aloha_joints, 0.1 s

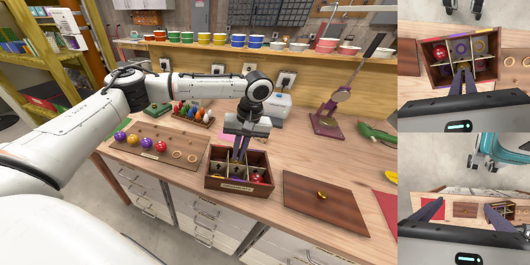R joints 142 52 -100 107 131 -110 60, 332 -243 331, 0 0 -100, 0 100 0, 128. L joints 93 20 -91 82 93 -90 80, 505 73 71, 0 0 -100, -30 95 0, 9. Torso joints 387. Base. Camera 145 40 465, 68 36 -64, 47 -88 0
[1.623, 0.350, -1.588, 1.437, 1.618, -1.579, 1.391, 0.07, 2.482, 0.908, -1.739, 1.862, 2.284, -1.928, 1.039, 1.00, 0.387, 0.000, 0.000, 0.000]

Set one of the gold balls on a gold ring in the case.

[1.623, 0.350, -1.588, 1.437, 1.618, -1.579, 1.391, 0.18, 2.482, 0.907, -1.739, 1.862, 2.284, -1.928, 1.039, 1.00, 0.387, 0.000, 0.000, 0.000]
